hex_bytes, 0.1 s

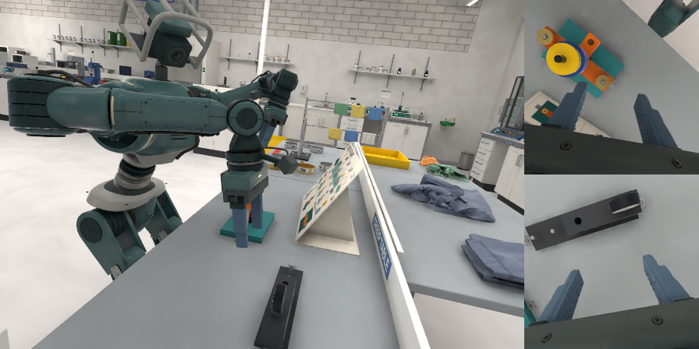R 7 263 520, 16 99 -5, -31 0 -95, 73. L 21 181 999, -25 97 -6, -22 1 98, 57. Base. Camera 448, 3 28 96, 99 -11 0

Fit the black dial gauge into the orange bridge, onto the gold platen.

8D086F8818027FA7C056F77994581380A7AD7F27A2800800800
